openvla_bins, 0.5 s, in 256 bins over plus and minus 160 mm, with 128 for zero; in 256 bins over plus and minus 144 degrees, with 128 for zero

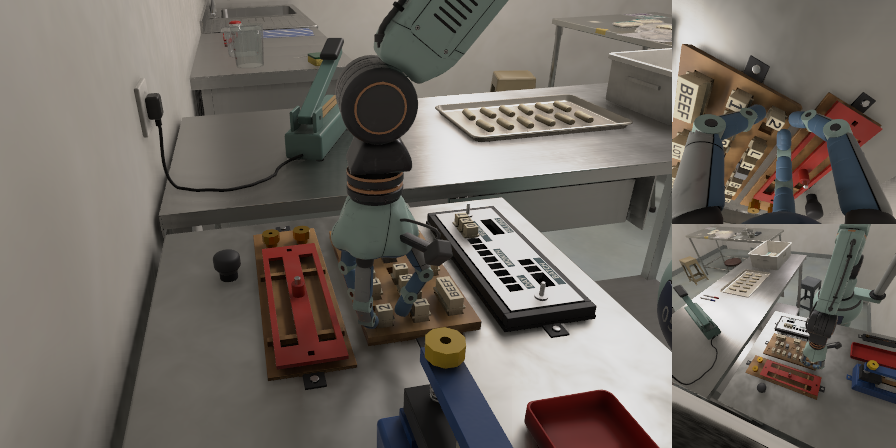R 46 101 648, 3 89 46, -98 11 -15, 26, tips 0 -32 147, 13 8 146, -13 8 147. Base. Camera 420, -3 -89 -46

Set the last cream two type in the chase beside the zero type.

128 128 128 128 128 128 0 128 136 129 121 124 125 137 123 124 128 128 128
